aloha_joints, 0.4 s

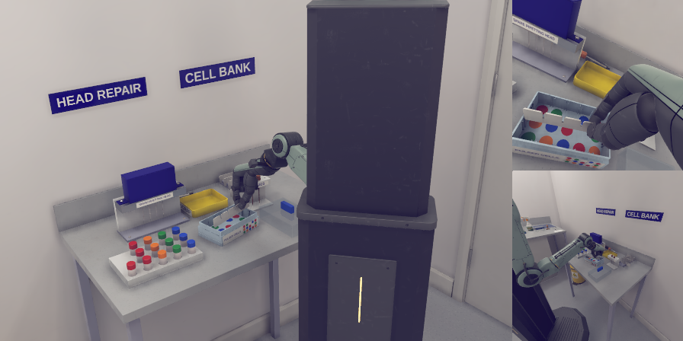R joints -49 -9 121 12 -70 5, 314 383 85, -14 21 -97, 66 75 7, 0, tips 20 49 148, 23 65 150, 8 54 76, -13 52 68. Torso joints 697. Base. Camera -1081 -27 821, 89 23 -40, 23 -97 -4
[-0.858, -0.158, 2.105, 0.203, -1.223, 0.094, 0.00, 0.020, 0.049, 0.148, 0.023, 0.065, 0.150, 0.008, 0.054, 0.076, -0.013, 0.052, 0.068, 0.697, 0.000, 0.000, 0.000]

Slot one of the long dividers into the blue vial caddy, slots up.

[-0.861, -0.163, 2.089, 0.209, -1.203, 0.096, 0.00, 0.021, 0.060, 0.144, 0.024, 0.054, 0.146, 0.008, 0.054, 0.076, -0.013, 0.052, 0.068, 0.697, 0.000, 0.000, 0.000]
